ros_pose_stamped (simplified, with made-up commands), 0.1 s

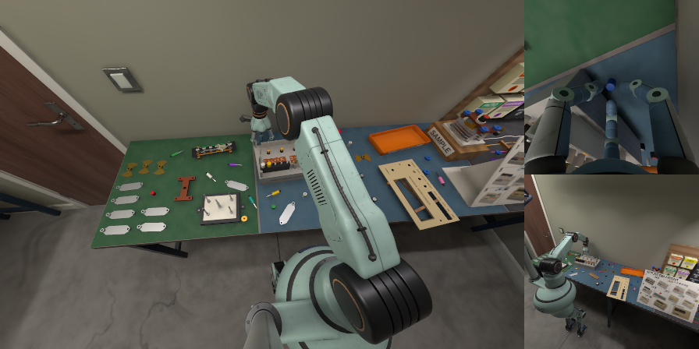R 605 154 42, -16 -5 -99, 58 -82 -5, 28, tips 0 -22 147, 19 11 147, -19 11 146. Base. Head -5 60. Camera 35 204 713, 50 -4 -87, -9 -100 0
pose: {position: {x: 0.6055, y: 0.1538, z: 0.0418}, orientation: {x: 0.949, y: 0.304, z: -0.082, w: 0.001}}
gripper: {position: 0.0278}
thumb: {thumb_x: 0.0000, thumb_y: -0.0223, thumb_z: 0.1469}
index: {index_x: 0.0186, index_y: 0.0112, index_z: 0.1469}
middle: {middle_x: -0.0188, middle_y: 0.0111, middle_z: 0.1464}
base: {forward: 0.0000, left: 0.0000, turn_left: 0.000}
head: {pan: -0.087, tilt: 1.049}

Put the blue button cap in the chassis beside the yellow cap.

pose: {position: {x: 0.6035, y: 0.1540, z: 0.0268}, orientation: {x: 0.949, y: 0.304, z: -0.082, w: 0.001}}
gripper: {position: 0.0277}
thumb: {thumb_x: 0.0000, thumb_y: -0.0224, thumb_z: 0.1469}
index: {index_x: 0.0189, index_y: 0.0104, index_z: 0.1460}
middle: {middle_x: -0.0186, middle_y: 0.0110, middle_z: 0.1472}
head: {pan: -0.090, tilt: 1.046}
